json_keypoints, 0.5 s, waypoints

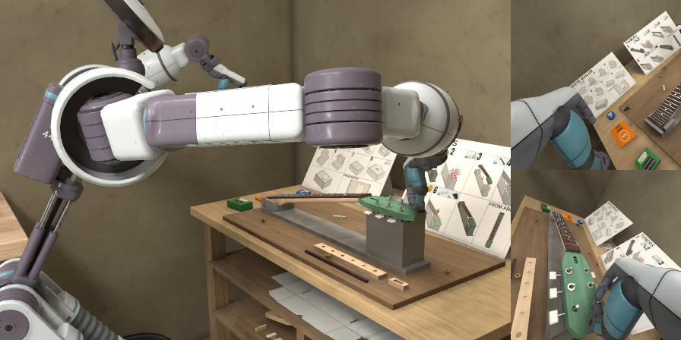R 776 -238 164, 0 -1 -100, 47 88 -1, 1, tips 24 42 134, 27 73 135, 9 55 84. L 561 516 353, 0 0 -100, -100 0 0, 42, tips 21 -16 153, 21 -101 155, 9 -55 92. Base. Camera -19 -1274 566, 33 92 -23, 94 -35 -4
{"right": {"points": [776.1, -236.7, 284.4, 770.8, -247.1, 164.6, 780.5, -228.6, 164.3], "thumb": [24.4, 42.4, 133.7], "index": [26.9, 72.9, 135.2], "middle": [8.9, 54.7, 84.1]}, "left": {"points": [560.8, 515.9, 472.5, 530.4, 516.1, 352.4, 592.0, 516.1, 352.6], "thumb": [21.0, -15.6, 153.1], "index": [21.5, -100.7, 154.9], "middle": [8.8, -54.6, 92.4]}, "base": [0.0, 0.0, 0.000]}

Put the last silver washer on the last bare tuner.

{"right": {"points": [752.9, -270.7, 334.4, 744.6, -282.9, 214.6, 760.0, -260.8, 214.3], "thumb": [24.4, 38.4, 133.7], "index": [25.9, 76.9, 135.2], "middle": [8.9, 54.5, 91.2]}, "left": {"points": [560.5, 514.7, 472.1, 530.2, 514.9, 352.0, 591.7, 514.9, 352.2], "thumb": [21.0, -15.8, 153.2], "index": [21.1, -100.1, 154.9], "middle": [8.8, -54.2, 92.1]}, "base": [0.3, 0.6, 0.000]}
